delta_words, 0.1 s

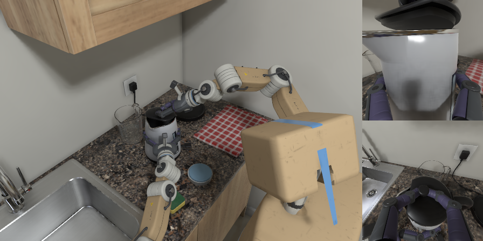R -91 600 811, -78 56 27, 37 6 93, 10, tips 0 -12 144, 0 15 144. L -86 710 816, -14 9 99, 99 0 14, 125, tips 0 67 146, 0 -74 145. Camera 829, -1 62 78, 100 1 0

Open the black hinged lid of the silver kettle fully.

R right 2 up 9 away 3 tipnear 7 tipleft 3 close 10t500527484i500459473 L right 0 tipaway 0 close 15t500456500i500564503
